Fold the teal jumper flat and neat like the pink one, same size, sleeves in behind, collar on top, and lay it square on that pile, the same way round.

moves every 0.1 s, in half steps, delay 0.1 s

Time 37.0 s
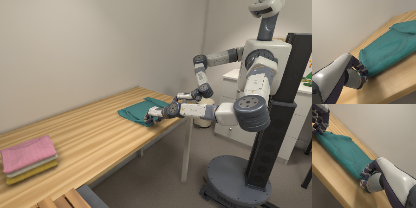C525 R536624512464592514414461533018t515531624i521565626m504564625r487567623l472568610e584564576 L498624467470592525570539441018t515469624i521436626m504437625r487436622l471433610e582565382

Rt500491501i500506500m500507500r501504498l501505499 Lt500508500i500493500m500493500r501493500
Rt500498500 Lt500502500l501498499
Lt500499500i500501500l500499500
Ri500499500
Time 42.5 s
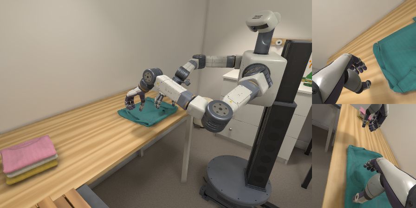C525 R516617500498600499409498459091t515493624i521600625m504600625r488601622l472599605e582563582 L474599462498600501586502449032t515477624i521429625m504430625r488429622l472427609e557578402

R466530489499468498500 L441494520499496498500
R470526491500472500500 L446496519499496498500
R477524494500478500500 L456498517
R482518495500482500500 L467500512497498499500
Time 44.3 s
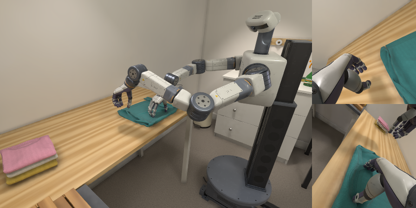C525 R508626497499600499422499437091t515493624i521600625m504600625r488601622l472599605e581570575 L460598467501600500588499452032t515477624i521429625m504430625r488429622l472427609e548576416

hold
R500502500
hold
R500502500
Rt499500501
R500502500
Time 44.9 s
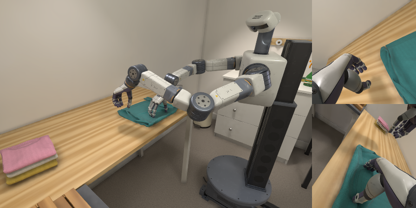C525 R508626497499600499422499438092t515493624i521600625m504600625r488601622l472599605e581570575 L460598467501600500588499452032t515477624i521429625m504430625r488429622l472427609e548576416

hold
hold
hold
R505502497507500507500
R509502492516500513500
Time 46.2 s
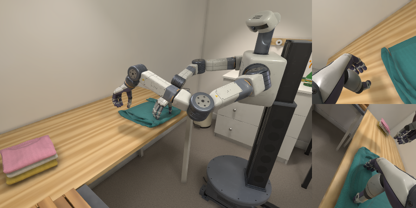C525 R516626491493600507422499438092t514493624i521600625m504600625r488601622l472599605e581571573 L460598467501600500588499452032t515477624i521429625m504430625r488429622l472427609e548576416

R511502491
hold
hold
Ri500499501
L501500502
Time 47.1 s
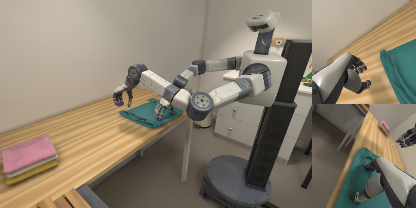C525 R518626489493600507422499438091t516494625i521600626m504600625r488601622l472599605e581571573 L461598473500600500586499448032t515477624i521429625m504430625r488429622l472427609e546577420

Rt500505501i500501500m500498500r500496500 L520514580501520502500
Rt500511502i500497501m500497500l500498501 L524518587501522502500
Rt500512502m500496500r500498500 L527524588500522500500e490510535
Rt500508501m500498500 L527526585500522500500e492510534
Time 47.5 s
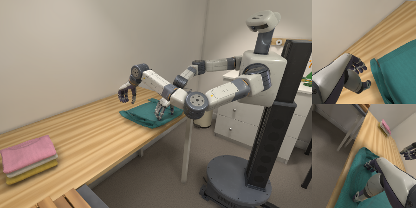C525 R518626489493600507422499438086t515498626i521600626m504597625r488597622l472597606e581571573 L466601490500600500577500436032t515477624i521429625m504430625r488429622l472427609e544579427

Rt500504500i500499500 L529530579502520499500e494516535
Rt501500500r500499500l500499500 L532538574502520499500e498520533
Rt501499500i500501500r500498500 L534544569500518500500
Rt501499500l500499501 L533552567500518500500
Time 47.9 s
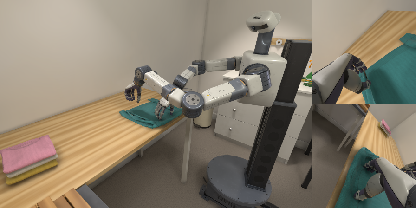C525 R518626489493600507422499438082t514500626i521599626m504596625r488596622l473595607e581571573 L472608508500600500566500425032t515477624i521429625m504430625r488429622l472427609e543583434

Rt501498499i500501500 L531556561500516500500
Rm500501500 L530554552500514500500
Rt501497499i500501500 L525546538500512500500
L518534527502508499500
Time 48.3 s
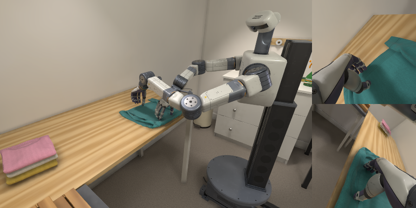C525 R518626489493600507422499438084t515499625i521600626m504597625r488595622l473595607e581571573 L479620520500600499557500418032t515477624i521429625m504430625r488429622l472427609e544589440

L510520515502504499500
R500502500 L503506505
hold
hold
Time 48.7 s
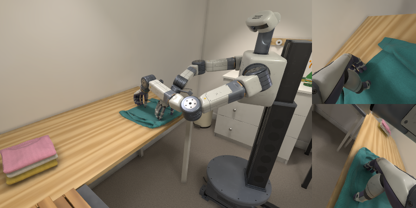C525 R518626489493600507422499438086t515497625i521600626m504597625r488595622l473595607e581571573 L481623523500600500554500416032t515477624i521429625m504430625r488429622l472427609e545590441

Rt500499500
hold
hold
L499502498
Rt501499500
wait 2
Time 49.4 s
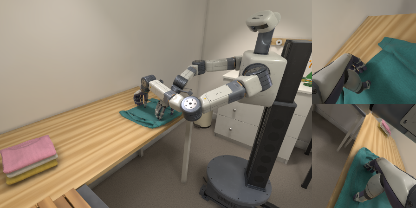C525 R518626489493600507422499438087t515496625i521600626m504597625r488595622l473595607e581571573 L481624523500600500554500416032t515477624i521429625m504430625r488429622l472427609e545590441

hold
L498504501
L498512501
L500520500
L500522500
L500518500
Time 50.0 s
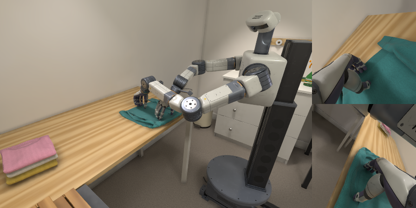C525 R518626489493600507422499438087t515496625i521600626m504597625r488595622l473595607e581571573 L481627523500600500554500416032t515477624i521429625m504430625r488429622l472427609e545592441

L500516500
hold
L500514500
hold
L499512498i500500501
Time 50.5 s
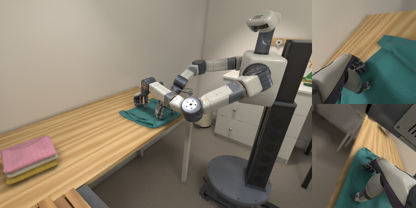C525 R518626489493600507422499438087t515496625i521600626m504597625r488595622l473595607e581571573 L480627523500600501554501416032t515477624i521430625m504430625r488429622l472427609e545592441

Lm500499501
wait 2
R504502495 L493512504t501499500i501499500
R509502492 L486514512m500498500
R511504488 L481512515t500498500i500497500
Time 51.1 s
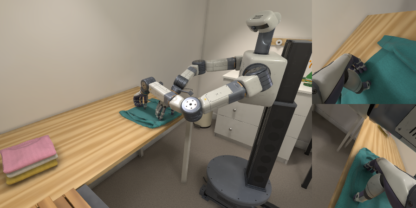C525 R519626488493600507422499438087t514496625i521600626m504597625r488595622l473595607e581571573 L479627524500600501555501416032t515478624i521432625m504431625r488429622l472427609e545591443

R509504489 L481512518
R511504488 L479512516m500498501
R513502487 L481512515t500496500i500496501
R512502489 L479512516t500495500
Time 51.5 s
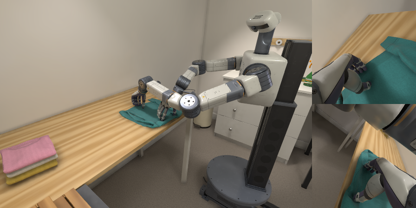C525 R522626486493600507422499438087t514496625i521600626m504597625r488595622l473595607e581571572 L476627527500600500554500416034t515479625i521431625m504430625r488429622l472427609e544590448

R509504492 L482514517
R504504495 L488514511t500495500
R501504497 L493514504t499494499m500497501
Li500496501
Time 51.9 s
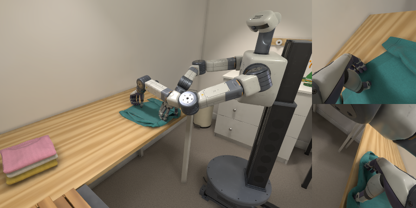C525 R524626484493599507422499438087t514496625i520600626m504597625r488595622l473595607e580571572 L473627529500600500554500416033t515478625i521431625m504430625r488429622l472427609e543588452

hold
Lt500495499
Li500495500
R499504498 L493514504t500496499
R504504495 L487512509
R511504491 L481512515i500495501m499497501
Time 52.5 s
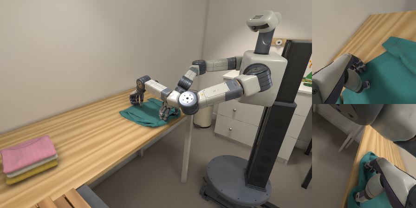C525 R524626484493599507422499438087t514496625i520600626m504597625r488595622l473595607e580571571 L472627530500600500554500416031t515476624i521430625m504430625r488429622l472427609e543588453

R516502487 L477512520
R518502483 L473512520t500497500
R518502481 L473512520t500498500
R520504480e501514490 L479512516498500501500i500497501
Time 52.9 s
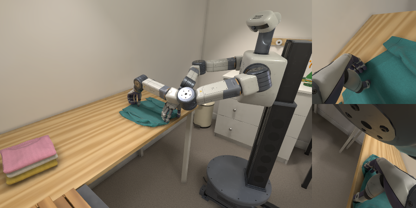C525 R529626480493600507422499438087t515496625i521600626m504597625r488595622l473595607e580571570 L467627534500600501554501416031t515475624i521428625m504430625r488429622l472427609e542584462

R521502481t500497500m500504500r500506500l500505498e503528491 L488512511t500499500
R518500483i500501499m501504500e503526491 L493512504e498492508
R509502492m501504500e503514493 Lt499500500m500497501e496494505
Rm500501500 Lt500501500i500498500
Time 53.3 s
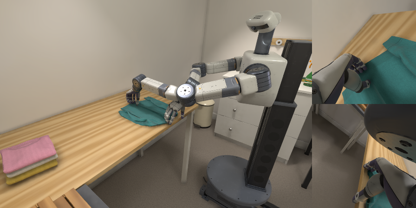C525 R533626477493599507422499438091t515493625i521597627m504601625r488600622l472600605e581575568 L466627535499600501554501416031t515474624i521429626m504429625r488429622l472427609e542582464

Lm501498501
Rl500501500
Rm500499500 Lt500501500
Lt500502500
Lm500498501
hold
R496502501 Lt499502500i500499500
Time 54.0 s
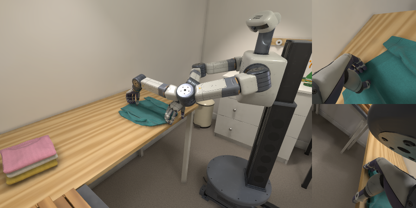C525 R533626477493600507422499438090t515493625i521596627m504600625r488600622l473599605e581576568 L466627535499600501554501416032t515476624i521429625m504429625r488429622l472427609e542582464

hold
Lt499502501
Li500499501
Lt500502501m499498501
R498500501t500505500i500503499m500494500r500495500l500495503 L499510498
R503490505t500511500i500496499m500488500r500489500l500489504 L499496498t500503500i500499500
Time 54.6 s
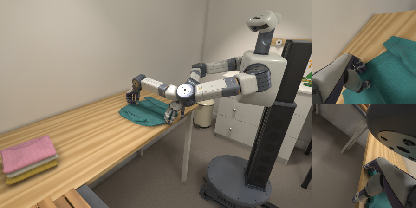C525 R532626477493600507422499438088t515494625i521596627m504599625r488599622l473598606e581576568 L466627535499600501554501416032t515476625i521429626m504429626r488429622l472427609e542582464

R507476510t500510500m500488500r500489500 L499478496
R511466517499504498500t500509499i500496498m500488500r500489500l500490502 L498458489500496500500m500499500
R517462522499508498500t500510500i501494499m500488500r500488500l500486500 L498448479500492500500t500499500i500501500m501501499
R523464531496514498500t500510500i500491500m500488500r500488500l500488500 L495448460499484498500
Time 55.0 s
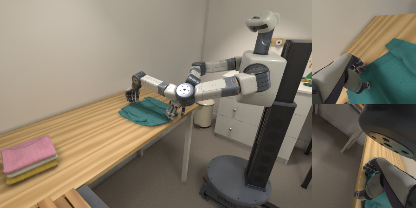C525 R535620480494600506420499440064t515508624i521590626m504583626r488584622l473582610e581572572 L465619533500600500557500418035t515478625i521428626m504428626r488429622l472427609e541580461

R523470538495520496500t500511500i500489500m500489500r500488500l500496500 L489456440499480498500
R522472543494522494500t500510500i500489500m500494500r500495500l500497500 L484460422499478498500m500501500
R522474543494520494500t500508500i500489500m500496500r500496500 L481464414500476500500e496488433
R521474546494520494500t500503499i500498499m500497499 L479468411500476500500
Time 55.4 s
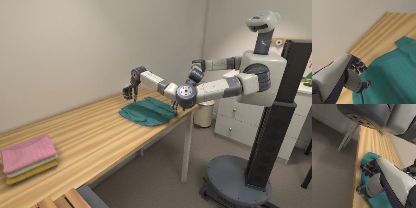C525 R540614489498600502412499453039t515520625i521576626m504572626r488574622l473575609e583570581 L462610517500600500570500428033t515477625i521429626m504429625r488429622l472427609e540578448

R520472549495522496500t501514497i500493499m500495499e513500537 L479472413500478500500
R520470552498526497500t500504499i500496499m500499499e513496537 L475474416501478502500
R518470553499530498500t501510498i500491499m500498499 L474474421503476505500
R518468556502532499500t499494502i500500501m500503501 L475476423504476507500
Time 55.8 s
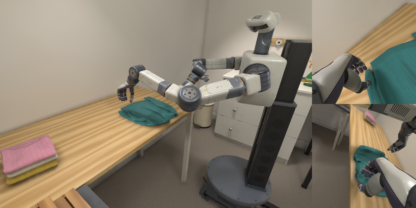C525 R544607500500600500404499471026t516528623i521569625m504569624r488572622l473574609e585569589 L457604499498600501581502442033t515477625i521429626m504430625r488429622l472427609e541576436

R516466557502532499500i500502501m500502501 L474478424504476507500
R511468557502530499500 L474482428503478505500
R509470554500526500500t500497500 L475484437503480505500
R507476543500520500500 L480490451501484504500
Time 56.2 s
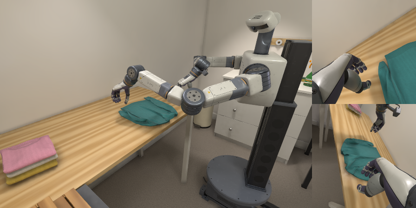C525 R547600512499600500400499493033t515523625i521571626m504571625r488572622l473574609e588564596 L452600484494600503589507456033t515477625i521429626m504430625r488429622l472427609e543576428

R505484533502516499500 L485494462501488504500
R503490519 L491496479
hold
R500500500500500500500
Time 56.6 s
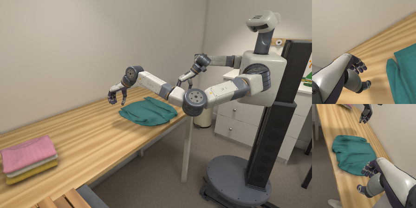C525 R548598517500600500400500500034t515522624i521571626m504571625r488572622l473574609e589563598 L450599478492600503592509461033t515477625i521429626m504430625r488429622l472427609e543576426

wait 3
R501500497
hold
R502500499 L501500502
hold
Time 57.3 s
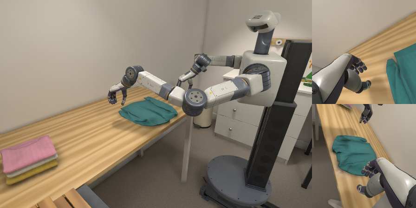C525 R548598517500600500400500500034t515522624i521571626m504571625r488572622l473574609e589563598 L450599479492600503592509461033t515477625i521429626m504430625r488429622l472427609e543576426

hold
hold
R484500513t500503500i500498500m500499500r500497500l500497500 L499500506t500501500i500499500m500499500r500499500l500499500
R467500527500502500500t501511498i500494499m500497499 L499500510499500498500
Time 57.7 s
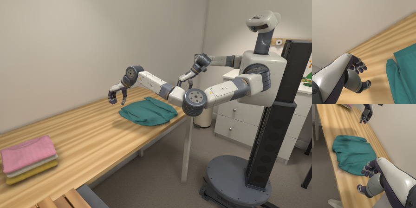C525 R547598518500600500400500500033t515523624i521571626m504571625r488572622l473573609e589563599 L450599479492600503592509461033t515477625i521429626m504430625r488429622l472427609e543576426

R453502541500504500500t500505499i500497499m500499499r500497500 L499502517r500499500
R442504550500504500500t501511497i500494498m500496499e513510520 L499506520499502498500
R434506556500504500500t500499500i500499500m500500501 L498508523499502496500
R427508560500506500500t500505499i500497500m500499500 L498510526499502496500
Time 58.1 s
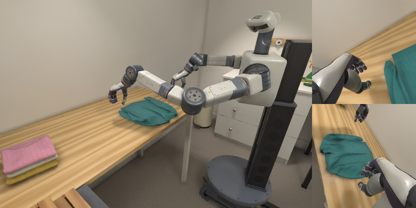C525 R535598528500600500400500503019t516532622i521565624m504568624r488569622l473571609e592564603 L450600483494600503591507460035t515478625i521428626m504429625r488428622l472426609e542575430

R427510560500506500500t499493502i500503501m500501501 L497514528498502497500
R430512558500504500500i500503501 L498518526498502497500
R433514554498504501500 L498518526498502497500
R434516553498506501500 L498520526498502497500
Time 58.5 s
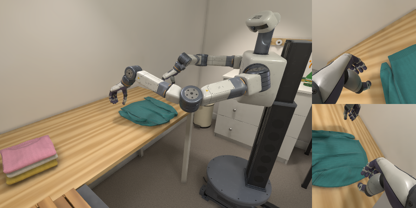C525 R519601540501600500400501506027t515526624i521568625m504569625r488569622l473571609e593564605 L449603489496600501591504458035t515478625i521428626m504429625r488428622l472426609e541575436

R435518555501506502500 L498522526499502496500
R438520551501506502500 L497522524
R438520548 L495524525498502497500
R442522546500504500500 L497526524498502497500
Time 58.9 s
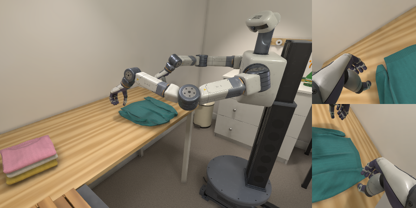C525 R505605551501600500401501510027t515526624i521568625m504569625r488569622l473571609e592565603 L449608494499600500590501457035t515478625i521428626m504429625r488428622l472426609e540576442

R444532546500506500500 L498530526499502498500
R446544545 L497538524500502500500
R452552539499504503500 L495542522500504500500
R459554532 L497540517
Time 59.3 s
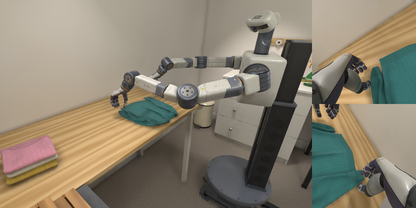C525 R494614561501600500401501513027t515526624i521568625m504569625r488569622l473571609e590568599 L448616499500600500589500455035t515478625i521428626m504429625r488428622l472426609e540577448

R468548524501502502500 L498534516500502500500
R476538518 L499526510
R489520509 L499514506
R498506504500502500500
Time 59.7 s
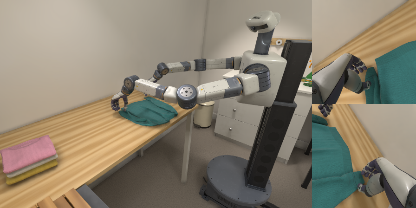C525 R488622565501600500401501514027t515526624i521568625m504569625r488569622l473571609e589572595 L447622502500600500589500454035t515478625i521428626m504429625r488428622l472426609e540579450

hold
hold
hold
hold
R500504500 L500506500
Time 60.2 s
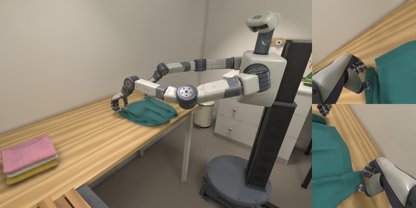C525 R488622565501600500401501515027t515526624i521568625m504569625r488569622l473571609e589572595 L447621502500600500589500454035t515478625i521428626m504429625r488428622l472426609e540579451

R502514499 L502516499
R501522497 L502524499
R499524498 L500526500
R500520500 L500522500
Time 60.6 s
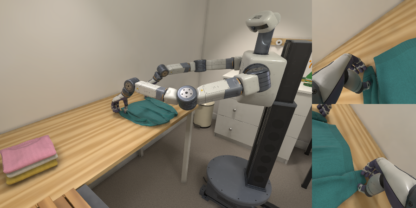C525 R488626565501600500401501515027t515526624i521568625m504569625r488569622l473571609e589574595 L448626502500600500589500454035t515478625i521428626m504429625r488428622l472426609e541581451

R501514502 L500514500
R500508500
R500508500500500500500 L500510500
hold
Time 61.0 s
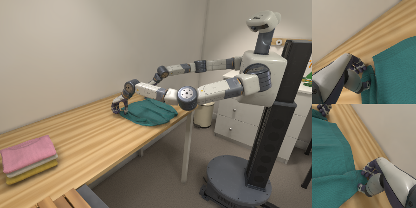C525 R488627565500600500401500515027t515526624i521568625m504568625r488569622l473571609e589574595 L448627502500600500589500454034t515478625i521429626m504429625r488428622l472426609e541582451

Lt500499500
R498510501t501499500
Lt501499500
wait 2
Rt500504500i500495500m500495500r500495500l500495500 Lt500494500i500506500m500505500r500505500l500505500
R500508500
Ri500495500m500495500r500494500l500495500 Li500506500m500505500r500505500l500505500
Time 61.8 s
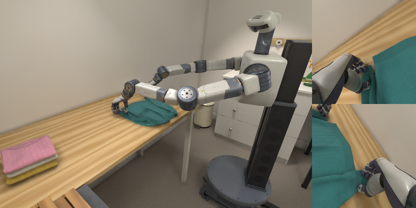C525 R488627565499600500401500515024t515527624i521566625m504566625r488566622l472569609e589574595 L448627502500600500589501454029t515475625i521431626m504431625r488431622l472429609e541582451

Rt500504500i500495500m500495500r500494500l500495500 Lt500495500i500506500m500505500r500505500l500505500
Ri500495500m500495500r500494500l500495500 Lt500495500i500506500m500505500r500505500l500506500
Rt500504500i500495500m500495500r500494500l500495500 Lt500495500i500507500m500505500r500505500l501506500
R500510500t500504500i500495500m500495500r500494500l500495500 Lt500495500i500507500m500505500r500505500l501506500
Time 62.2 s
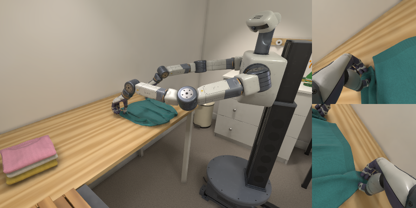C525 R488627565500600500401500515014t515531624i521560625m504559625r488559622l472562609e589574595 L448626502500600501589501454017t515470625i521437626m504438625r488437622l472436609e541582451

Rt500504500i500495500m500495500r500494500l500495500 Lt500494500i500507500m500505500r500505500l500506500
Rt500504500i500495500m500495500r500494500l500495500 Lt500494500i500507500m500505500r500505500l500506500
Rt500505500i500494500m500495500r500494500l500495500 Lt500494499i500508499m500506499r500505500l500506500
Rt500505500i500494500m500495500r500495499l500495500 Lt500494500i500508499m500506500r500505500l500506500
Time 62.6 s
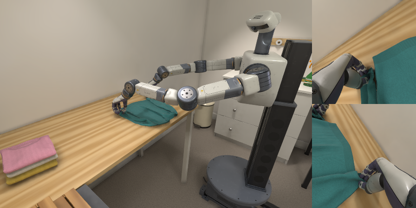C525 R488627565500600500401500515004t515535624i521554626m504554625r488551622l472556609e589574595 L447626502499600501589501454005t515464625i521445627m504444626r488443622l472443610e541582451

Rt500506500i500494499m500495500l501494500 L500510500t500493500i500508498m500505500r500506500l500506500
R500508500t500507500m500495500 Li500503499m500505500r500506500l500505500
Rt500510497i500493498m500497499r500499500 Lt501496498m500507499r500506500
Rt502525490i499485494m501493496 Lt502482494i499511496m500505497
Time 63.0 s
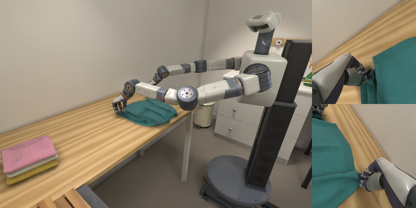C525 R488626565500600500401500515000t515536626i521551626m504549626r488548621l473550609e589574595 L448626502500600500589500454000t514463626i521448626m504448627r487450622l472450610e541582451

Rt504537482i497479490m501490494 Lt504469487i498517493m501508495
Rt504539480i495479489m501489494 Lt506458479i497522489m501510493
Ri493481490 Lm501510494
Ri495479490
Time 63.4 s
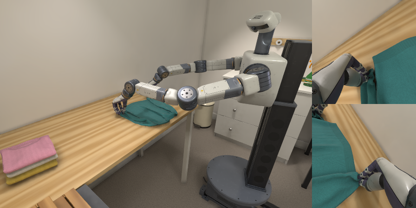C525 R489627565500600500401500515000t514538625i522550626m503549625r488547621l473549609e589574595 L448626502500600500589500454000t514462626i521449626m504449625r487453622l472451610e541582451

Ri496478489 L499510498
R498510501
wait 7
R498508501
hold
hold
hold
R501498504500502500500 L496502498500500500500
R503486508500504500500 L495494496
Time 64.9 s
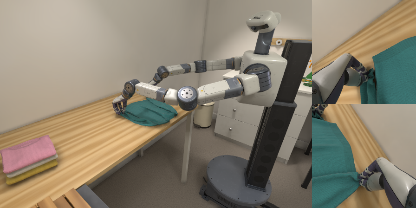C525 R489627565500600500401500515000t514539625i522550626m503549625r488547621l473549609e589574595 L448626502500600500589500454000t514462625i522448626m505449626r487453622l472451610e541582451

R505476511500506500500 L492486491499498503500
R509472513500508500500 L491480489502496506500
R517480518500512500500 L487484484502492506500
R523494521500518500500 L484494479502488506500
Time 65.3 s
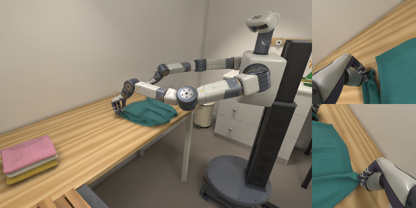C525 R490622567500600500402500521000t514539625i522550626m503549625r488547621l473549609e590572599 L446623500497600501590503456000t514461625i522448626m505449626r487453622l472451610e541581449

R529500526500520500500 L481498474502484506500
R533502528499520498500 L479500468503484505500
R539502530501520497500 L478498464502484506500
R545502528502520499500 L477498462502486506500
